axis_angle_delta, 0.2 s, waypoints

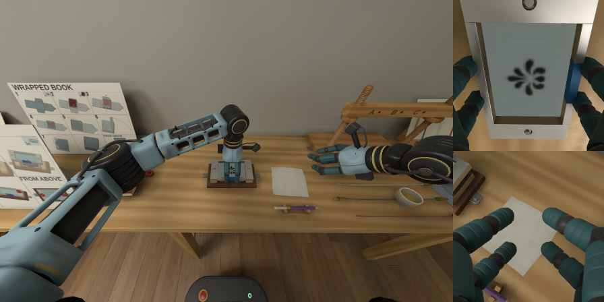R 442 -289 980, 62 35 -71, 50 -87 1, 24, tips 19 -20 131, 19 20 131, -19 20 131, -19 -20 131. L 488 -20 873, 0 1 -100, -100 0 0, 85, tips 19 50 131, 19 -51 132, -19 -50 132, -19 50 132. Base. Head 0 46. Camera 134 -2 1337, 69 0 -72, 0 -100 0

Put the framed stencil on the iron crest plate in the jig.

right position: 0.0 0.1 0.1; rotation: -0.09 0.46 -0.89 0.1; thumb: 0.0 0.0 0.0; index: 0.0 0.0 0.0; middle: 0.0 0.0 0.0; ring: 0.0 -0.1 0.0
left position: 0.0 0.0 -1.2; rotation: -0.55 -0.81 0.20 0.1; gripper: 7.0; thumb: 0.0 -3.3 -0.3; index: 0.0 5.2 -1.1; middle: 0.0 5.2 -1.1; ring: 0.0 -5.1 -1.0
base: 0.0 0.0 0.0
head: -1.0 0.0
